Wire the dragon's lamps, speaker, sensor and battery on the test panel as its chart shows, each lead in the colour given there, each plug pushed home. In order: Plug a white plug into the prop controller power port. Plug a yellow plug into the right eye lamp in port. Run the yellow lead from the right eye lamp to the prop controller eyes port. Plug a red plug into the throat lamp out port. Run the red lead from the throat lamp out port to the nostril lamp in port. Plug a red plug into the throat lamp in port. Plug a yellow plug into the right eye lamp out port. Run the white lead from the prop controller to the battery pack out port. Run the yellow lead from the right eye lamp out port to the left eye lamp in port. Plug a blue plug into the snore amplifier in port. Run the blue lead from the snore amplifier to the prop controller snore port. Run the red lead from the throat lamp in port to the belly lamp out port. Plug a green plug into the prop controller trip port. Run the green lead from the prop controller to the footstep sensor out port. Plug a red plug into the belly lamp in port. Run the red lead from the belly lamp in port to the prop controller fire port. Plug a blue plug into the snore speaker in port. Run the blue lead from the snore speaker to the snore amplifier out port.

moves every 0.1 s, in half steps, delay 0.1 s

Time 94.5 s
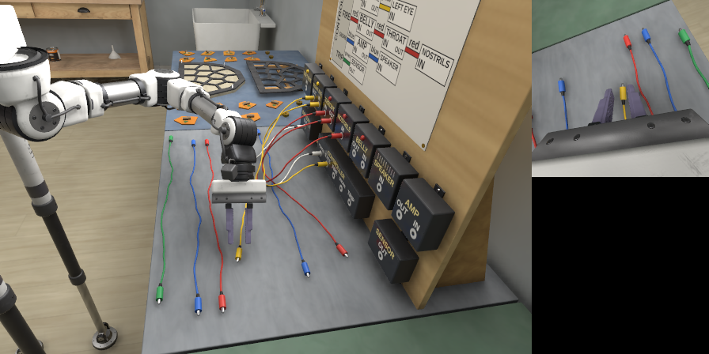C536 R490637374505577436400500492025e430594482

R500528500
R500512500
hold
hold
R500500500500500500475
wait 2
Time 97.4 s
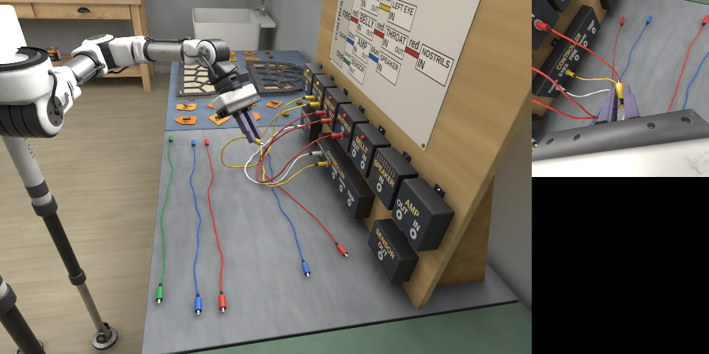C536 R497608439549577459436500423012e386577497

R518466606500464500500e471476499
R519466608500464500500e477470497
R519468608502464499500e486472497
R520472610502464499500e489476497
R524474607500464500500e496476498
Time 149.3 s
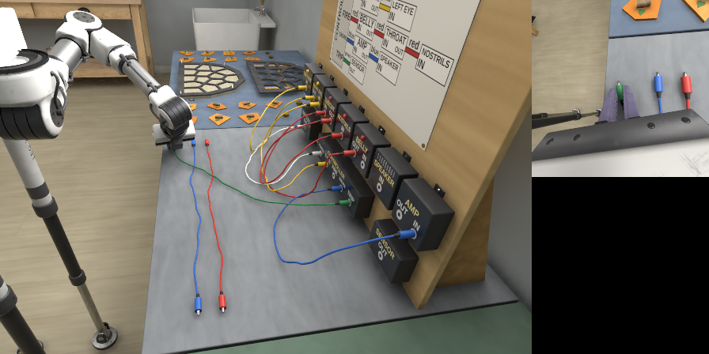C536 R431642481475577559592500538011e377563495

R521472478500510500500e530454491
R539468457500518500500e556448489
R560472437500526500500e582472492
R573482425498532501500e596494493
R579490419498536501500
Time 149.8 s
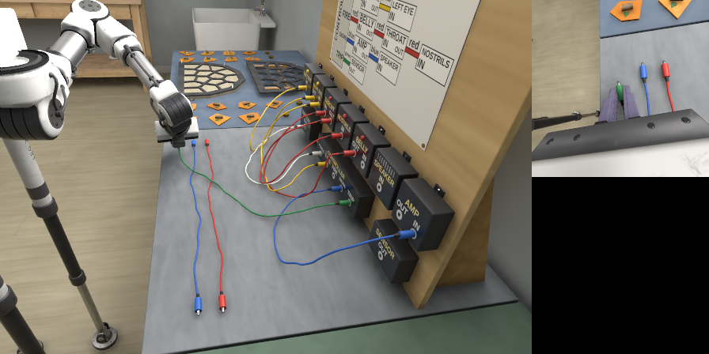C536 R438636474482576562596500528012e387556493

R580492416500536500500
R580492416500536500500
R580494416500536500500e605506469
R580496416500534500500e603502461
R581496418500534500500e595502456
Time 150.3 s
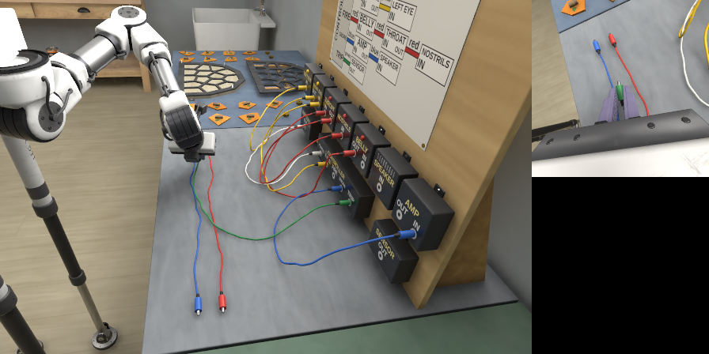C536 R456633455500577564600500500012e414558488

R581496418499536498500e583504456
R581496418499536498500e578504452
R580496416499536498500e573504451
R581496418500536500500e567504449
R581496418500536500500e560502449
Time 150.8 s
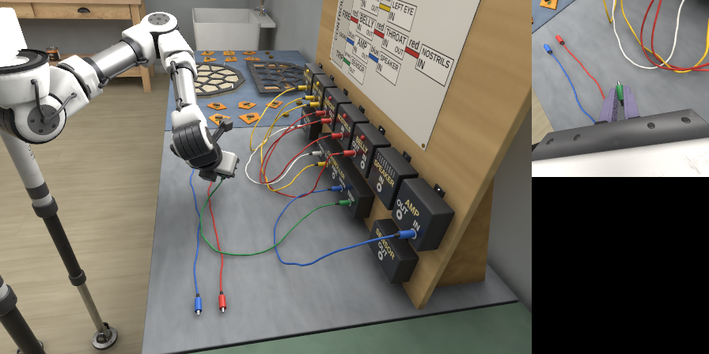C536 R479632431522577561594500466012e436558476

R581496418500536500500e556500447
R581498418499536498500e550502448
R582498419499536498500e545504451
R582498419499536498500e541504452
R582496419500536500500e538504451
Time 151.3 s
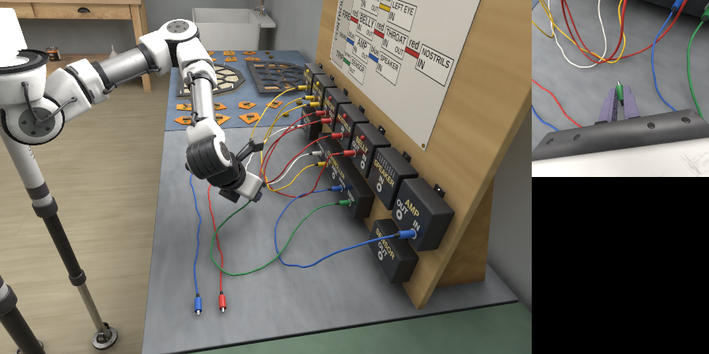C536 R500632410539577551579500439012e451559462

R582498419500536500500e536512455
R582498419500536500500e533522459
R583498421499536498500
R583498421499536498500
R584500423499536498500e527512453
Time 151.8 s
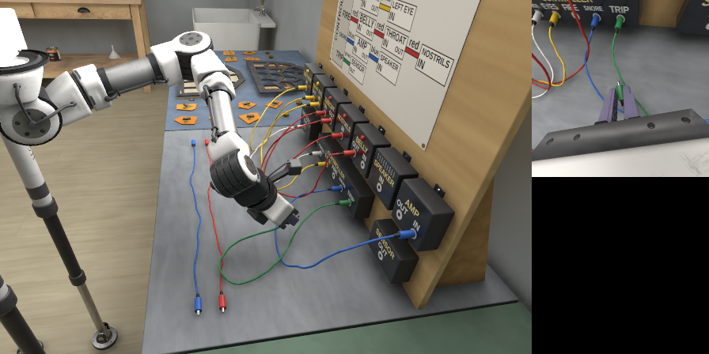C536 R520631389553577537556501417012e460563450

R584500423499536498500e524508455
R583500428500534500500
R580500435498532501500
R573500451497526499500
R563500469499520498500e510510475
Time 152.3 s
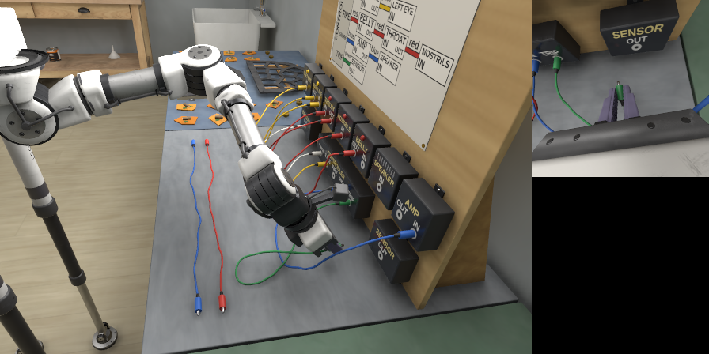C536 R539631371561577521532501405012e466567438

R545500486499512498500
R528500497
R514502503500502500500
hold
R501500502
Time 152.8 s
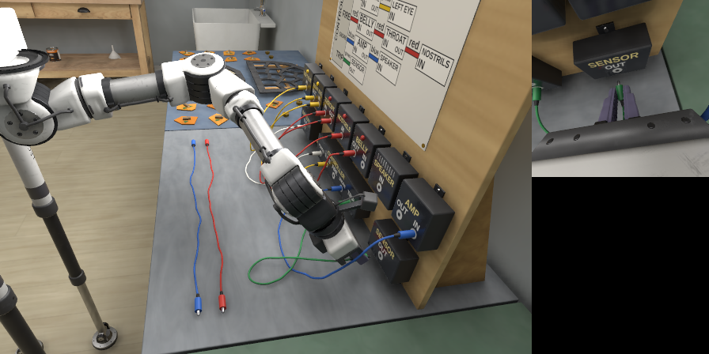C536 R552632365563577512519500402012e468569434

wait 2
R504500500500502500500
R511500498500504500500
R516500500
R523500503500502500500
R524498504499502498500
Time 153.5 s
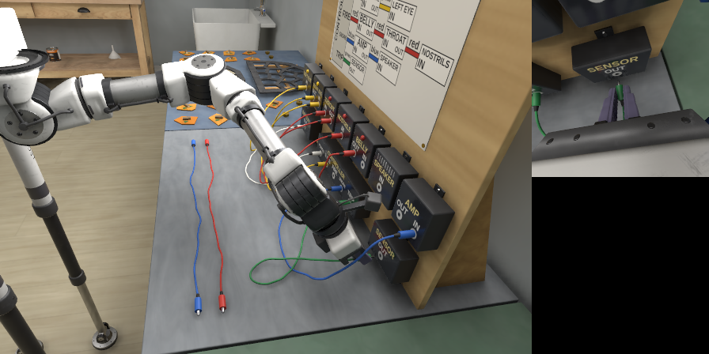C536 R554632365563577511517500401012e468569433

R524498504
R521500504
R522500505
R524500504
R524500504e502496492
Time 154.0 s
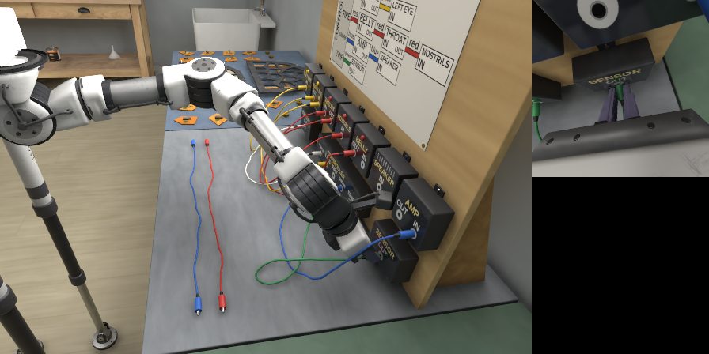C536 R558631366563577511516500401012e469571432

hold
hold
hold
R508500502
R503500501500500496510
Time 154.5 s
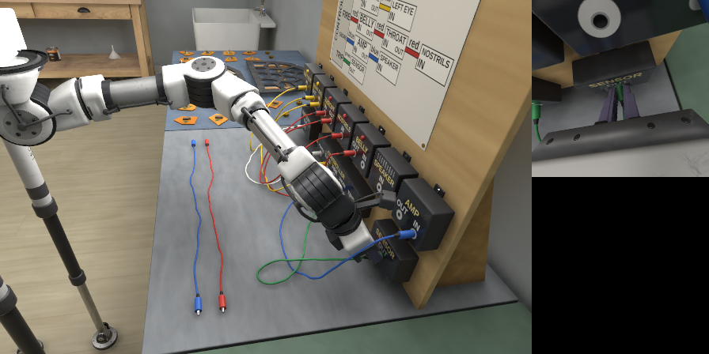C536 R559631366562578511517500401012e469570431

hold
R503500501
hold
R497500499
R490496499
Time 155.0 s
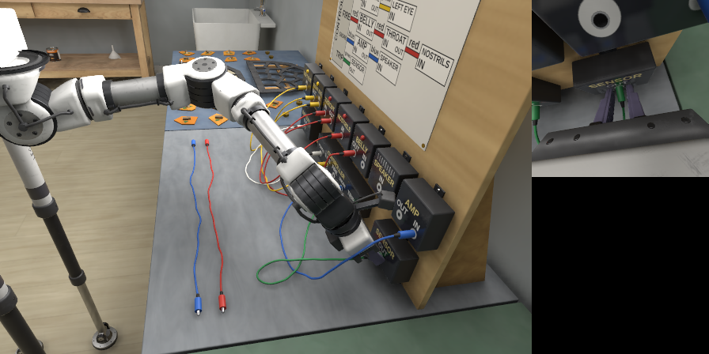C536 R559631366563577511517500401022e469570431

R479492496
R464482491500504500500
R450476488500508500500
R443470488500516500500e482470537
R442470489501526502500e478468544
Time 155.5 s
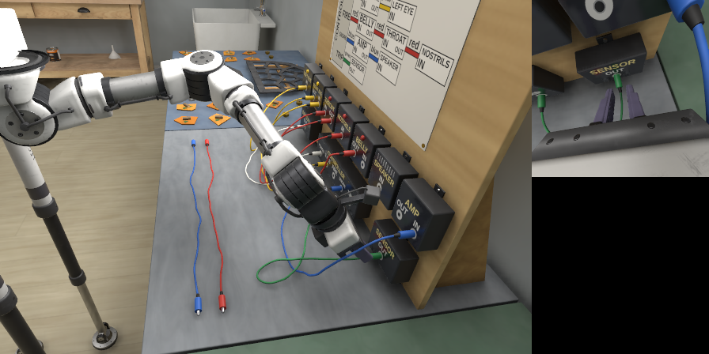C536 R552628364564576509514500401022e468568435

R442466489501534502500e474470549
R441468487500538500500e470476554
R439468485500538500500e469478552
R439470485500538500500e470480547
R438472484501538502500e469480545
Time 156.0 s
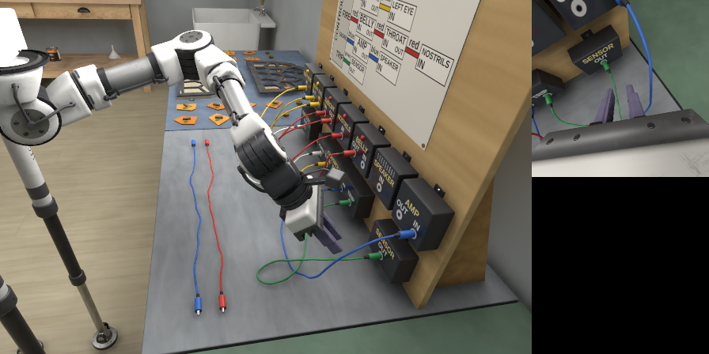C536 R535619361564576489482500402022e461561448

R438474484501538502500
R436476483500538500500
R436480483498538501500
R435484481498538501500e473494533
R436488480500540500500e476496529
